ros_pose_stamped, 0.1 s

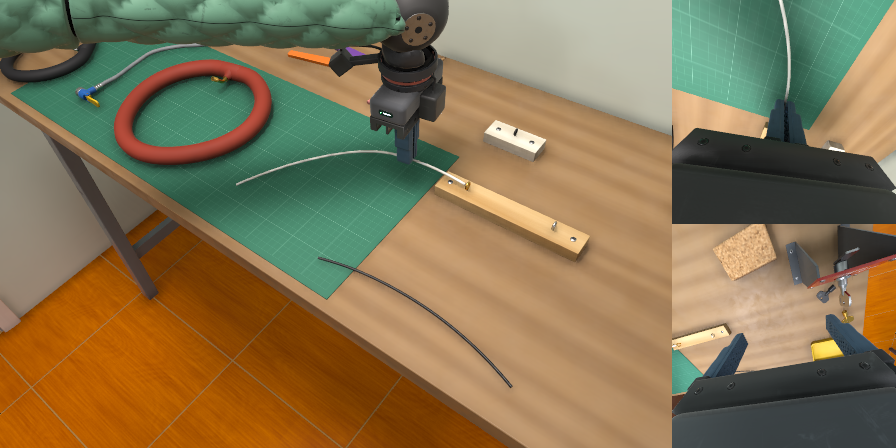R 916 -80 979, 0 0 -100, 0 -100 0, 110. L 856 353 841, 0 0 -100, 98 19 0, 3. Camera 391 -5 1378, 43 49 -76, 67 -73 -9
right_pose: {position: {x: 0.9165, y: -0.0801, z: 0.9788}, orientation: {x: 1.000, y: 0.000, z: -0.001, w: 0.001}}
right_gripper: {position: 0.1100}
left_pose: {position: {x: 0.8561, y: 0.3531, z: 0.8413}, orientation: {x: -0.635, y: -0.772, z: -0.002, w: 0.000}}
left_gripper: {position: 0.0029}

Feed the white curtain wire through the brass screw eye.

right_pose: {position: {x: 0.9166, y: -0.0804, z: 0.9787}, orientation: {x: 1.000, y: 0.000, z: -0.001, w: 0.001}}
left_pose: {position: {x: 0.8561, y: 0.3470, z: 0.8415}, orientation: {x: -0.635, y: -0.773, z: -0.002, w: 0.000}}
left_gripper: {position: 0.0000}
